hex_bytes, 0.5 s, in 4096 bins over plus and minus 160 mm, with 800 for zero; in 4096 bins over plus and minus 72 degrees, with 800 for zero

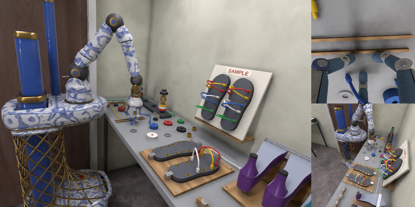R -96 430 1022, 0 100 1, 100 0 -4, 38, tips 0 -25 146, 24 14 147, -24 14 147. Base. Camera 451, 3 29 96, 100 -9 0

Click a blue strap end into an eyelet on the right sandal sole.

8057FE6837FA7F8800B76800800800800800800800800800800800800
